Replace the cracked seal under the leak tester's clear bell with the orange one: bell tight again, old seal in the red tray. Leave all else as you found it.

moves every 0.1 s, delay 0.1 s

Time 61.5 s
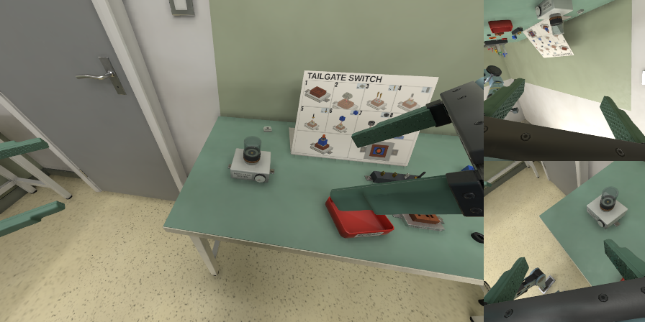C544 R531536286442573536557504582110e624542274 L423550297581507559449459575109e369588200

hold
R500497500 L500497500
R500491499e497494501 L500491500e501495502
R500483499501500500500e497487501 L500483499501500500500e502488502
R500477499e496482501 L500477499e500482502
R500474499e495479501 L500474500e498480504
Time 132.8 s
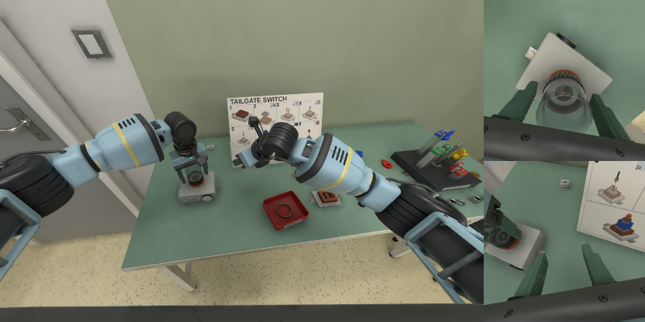C544 R499603357457575550576500565050e589580293 L456620352501600500433500426075e404562296

L501500500500447501500e501502500
L500500500500446501500
L500500500500446501500
L500500500500447501500
L500500500501447501500e500502499
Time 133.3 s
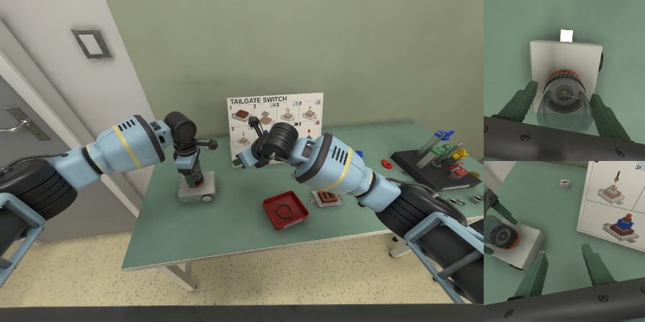C544 R499603357457575550576500565050e589580293 L456620352500600500518500402075e404564295

L500500500501447501500
L500500500500447500500
L500501500500447500500
L500500500500446500500
L500500500500447500500e501503500
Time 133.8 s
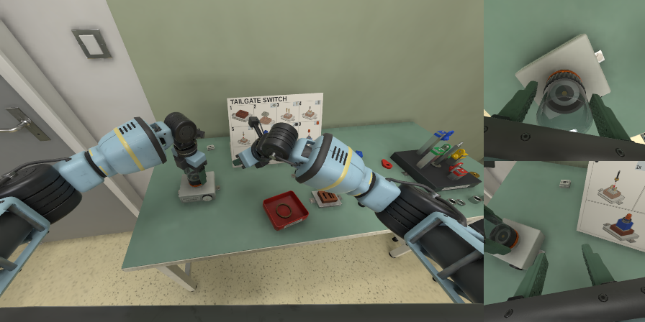C544 R499603357457575550576500565050e589580293 L456620352500600500592500462075e405567295

L500500500500447501500
L500500500500447501500
L500500500500446501500
L500500500500446501500e501505499
L501500500501447500500
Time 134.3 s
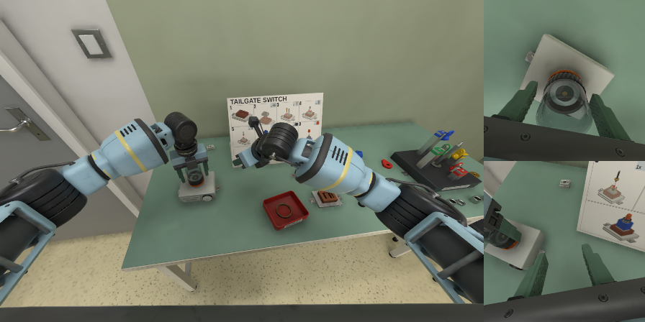C544 R499603357457575550576500565050e589580293 L456620352499600500581501559075e406570294

L500500500501447500500
L500500500500450501460
L500500500500467501460
L500500500500490500460e499498500
L500500500500520499460
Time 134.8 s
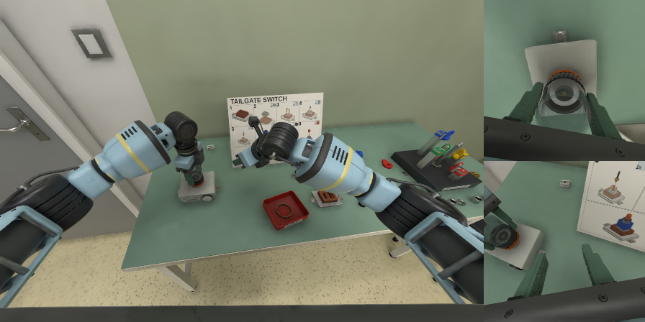C544 R499603357457575550576500565050e589579293 L456619352499600500515500599056e407572294

L500500500500544499490
L500500500500553500490
L500500500500555499490
L500500500500555499500e496491501
L500500500500555499500
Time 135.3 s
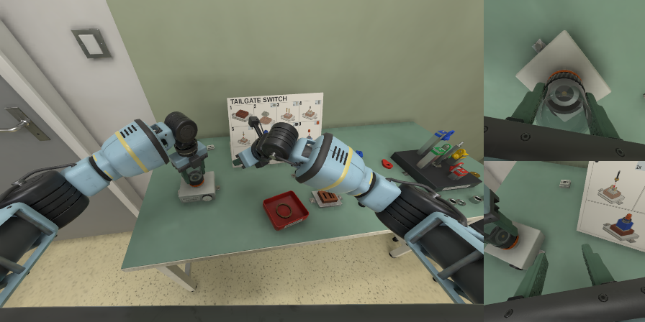C544 R499603357457575550576500565050e589579293 L456620352499600500584501554056e406569295

L500500500500555499500
L500500500500556499500
L500500500499555499500
L500500500499555499500e497493500
L500500500499555498500
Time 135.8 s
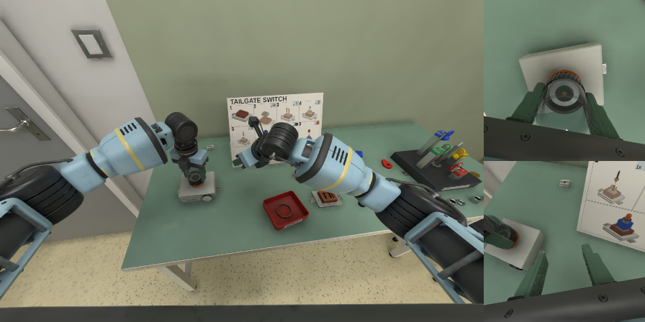C544 R499603357457575550576500565050e589580293 L456620352499600501589501455056e405566295

L500500500499556498500
L500500500499555499500
L499500500499555499500e499493501
L499500500498555499500
L499500500498555500500
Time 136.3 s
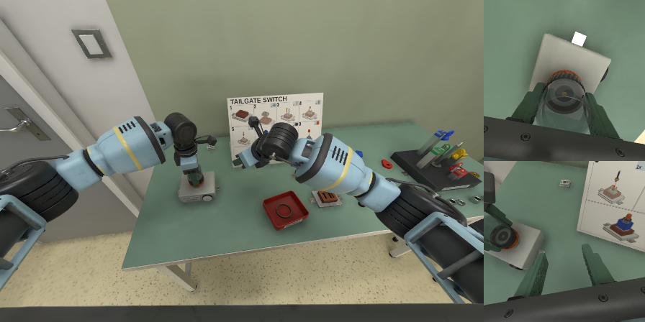C544 R499603357457575550576500565050e589580293 L456620352501600501506501400056e404564295

L499500500499555500500
L499500500499555500500
L499500500499555500500e501493502
L499500500500556500500
L499500500500556500500
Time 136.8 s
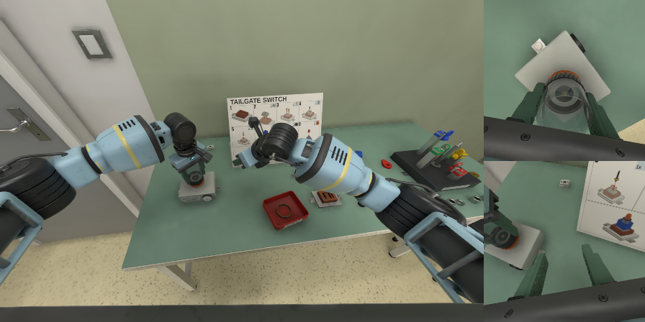C544 R499603357457575550576500565050e589580293 L456620352501600500417501444056e404561296

L499500500500555500500
L499500500500555500500e500495502
L499500500500552500500
L499500500500532500500
L499500500500511500500
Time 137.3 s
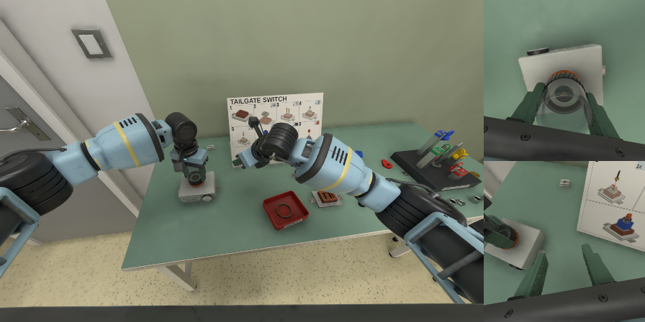C544 R499603357457575550576500565050e589580293 L456620352500600500407500538056e404560296

hold
hold
L499500500500492500520
L499500500500482500500
L500500500500468500500
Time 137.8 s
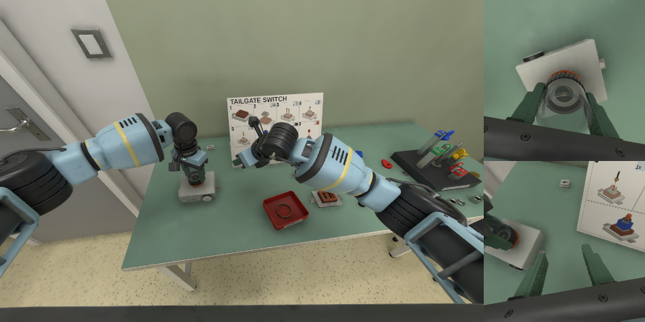C544 R499603357457575550576500565050e589580293 L456620352500600500406500534067e404560296

L501500500500456500500e500501500
L501501500500450500500
L500500500500449501500
L500500499500449501500
L500500500500449501500e500502499
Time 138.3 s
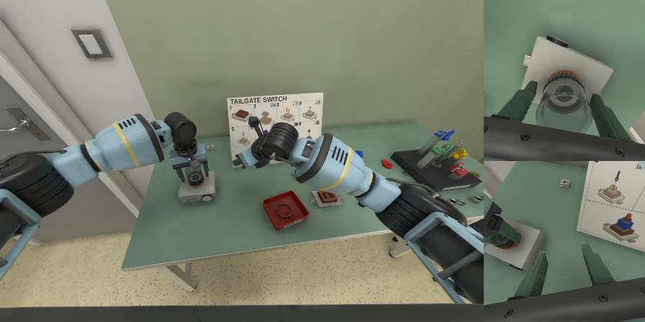C544 R499603357457575550576500565050e589580293 L456620352500600500413500451076e404562296

L500500500500449500500
L500500500501449500500
L500501500500449501500
L500500500500449501500e502502500
L501500500500449501500
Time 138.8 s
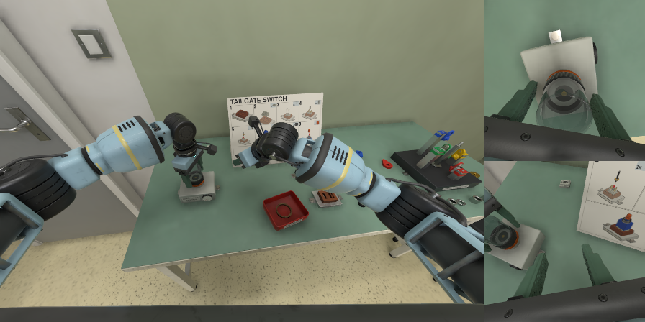C544 R499603357457575550576500565050e589579293 L456620352500600500490500400076e404564295

L500500500500449500500
L500501500500449500500
L499500500500449501500e500502500
L500499500500449501500
L500499500500449501500
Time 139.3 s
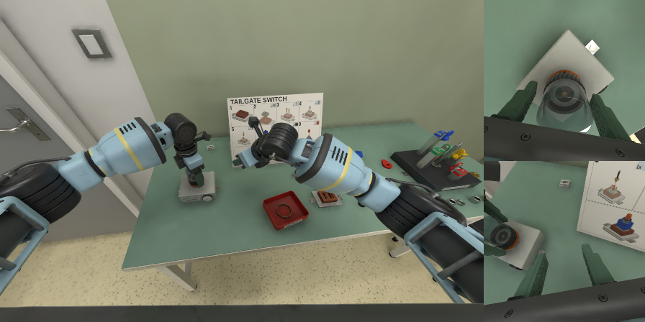C544 R499603357457575550576500565050e589580293 L456620352500600500582500443076e404566295

L501500500501449500500
L500501500501449500500e501504499
L499500500500449501500
L500499500500449501500
L501501500500449500500
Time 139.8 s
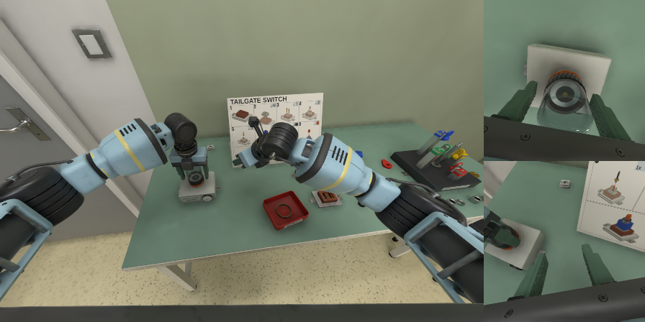C544 R499603357457575550576500565050e589580293 L456620352499600500597500526076e405569295

L501500500500449500500e501505499
L500500500500449500500
L500500500500452501460
L500500500500469501460
L500500500500490500460
